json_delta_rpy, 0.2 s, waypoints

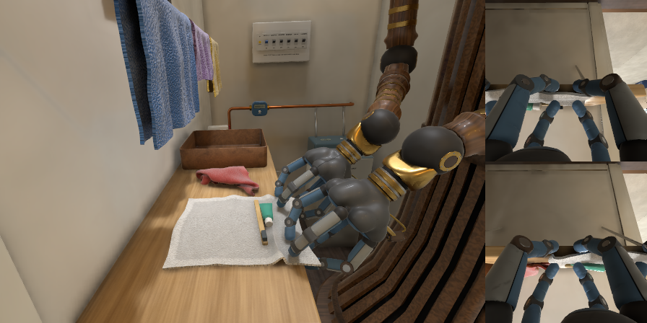R 435 73 865, 72 0 -69, 49 71 51, 46, tips 0 -32 179, 32 0 179, 0 33 179, -34 0 179. L 435 244 864, 72 0 -70, -50 70 -51, 41, tips 0 30 177, 30 0 177, 0 -30 177, -30 0 177. Base. Camera 534 632 1202, 3 -93 -36, -100 -2 -3

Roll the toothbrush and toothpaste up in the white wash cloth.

{"right": {"position": {"x": -1.3, "y": 0.0, "z": 1.5}, "rotation": {"roll": 0.0, "pitch": 0.1, "yaw": 0.0}, "grip": 0.19, "thumb": {"thumb_x": 0.0, "thumb_y": 5.0, "thumb_z": 0.0}, "index": {"index_x": -5.0, "index_y": 0.0, "index_z": 0.0}, "middle": {"middle_x": 0.0, "middle_y": -5.0, "middle_z": 0.0}, "ring": {"ring_x": 5.0, "ring_y": 0.0, "ring_z": 0.0}}, "left": {"position": {"x": -1.3, "y": 0.0, "z": 1.4}, "rotation": {"roll": -0.1, "pitch": 0.1, "yaw": 0.0}, "grip": 0.08, "thumb": {"thumb_x": 0.0, "thumb_y": -9.9, "thumb_z": -4.4}, "index": {"index_x": -15.0, "index_y": 0.0, "index_z": -6.0}, "middle": {"middle_x": 0.0, "middle_y": 15.0, "middle_z": -6.0}, "ring": {"ring_x": 15.0, "ring_y": 0.0, "ring_z": -6.0}}, "base": {"forward": -0.1, "left": 0.0, "turn_left": 0.0}}
